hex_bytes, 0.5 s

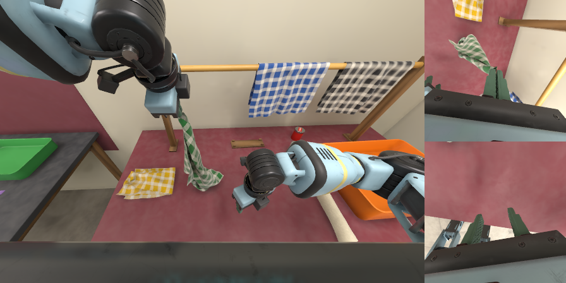R 115 480 185, -1 100 0, 90 1 44, 50. L -90 200 314, 0 87 50, 0 -50 87, 2. Base. Head 0 45. Camera 1431, 0 70 71, 100 0 0

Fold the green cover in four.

8008008008008008008C17FF86F7B67838017FDFFF800800800800800
